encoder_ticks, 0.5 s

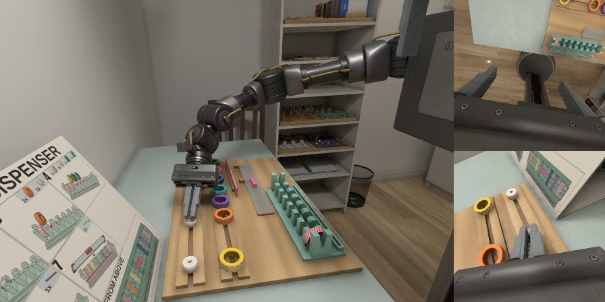R joints 78 24 -98 64 -28 28 -119, 677 -53 50, 15 81 -57, 98 -18 0, 6. L joints 157 25 -117 123 -60 53 -172, 365 174 391, 0 0 -100, 0 -100 0, 110. Torso joints 704. Camera 607 422 389, -4 -93 -37, -100 6 -4
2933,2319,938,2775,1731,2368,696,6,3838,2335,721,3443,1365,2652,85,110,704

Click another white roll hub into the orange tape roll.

2951,2382,956,2895,1715,2319,724,0,3839,2334,723,3444,1365,2653,88,110,704
